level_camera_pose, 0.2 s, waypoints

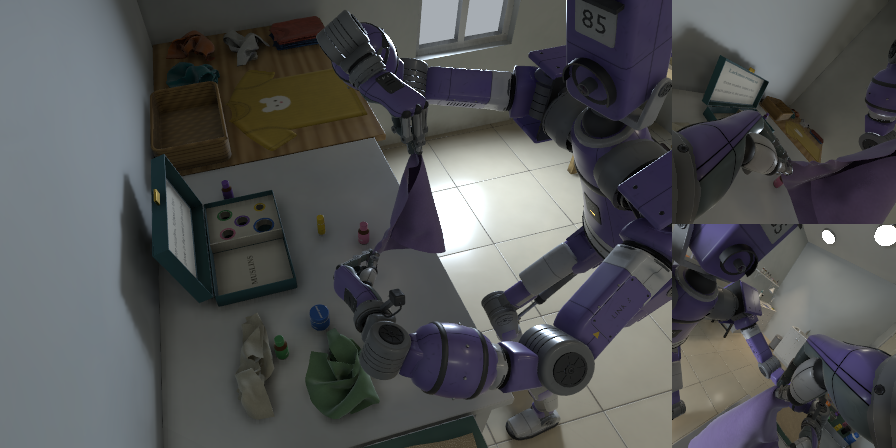R 112 552 709, 22 94 -25, 63 -33 -71, 0, tips 14 41 124, 17 52 126, 6 45 63, -10 43 56. L 30 743 625, 42 23 88, 90 0 -43, 0, tips 13 -41 126, 17 -51 125, 6 -45 63, -10 -43 55. Base. Camera 971, -3 72 69, 100 5 0
R528638427522594475563467429000t500500500i500500500m500500500r500500500 L508686406542523588590500457000t500500500i500500500m500500500r500500500 B500500500

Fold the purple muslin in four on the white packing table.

R525642431519595476559469425001t503509497i502490496m500500501r500499500 L506684401535535587593501462000t503480493i503517493
